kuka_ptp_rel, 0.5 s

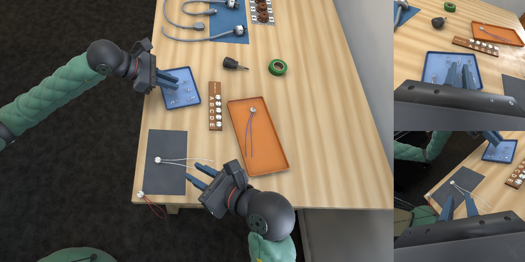R joints 50 33 -43 113 -82 75 -36, 680 10 72, -13 81 -57, 99 16 0, 26. L joints 28 38 -13 116 -123 69 -4, 818 268 43, 68 -51 -53, -60 -80 0, 14. Torso joints 489. Camera 546 -77 643, 33 27 -90, 75 -65 9

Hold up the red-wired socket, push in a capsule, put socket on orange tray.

R: PTP_REL {A1 -3.38, A2 1.15, A3 -0.75, A4 7.91, A5 5.25, A6 2.57, A7 -4.09}
L: PTP_REL {A1 0.02, A2 -0.02, A3 -0.03, A4 -0.08, A5 0.01, A6 -0.01, A7 -0.03}
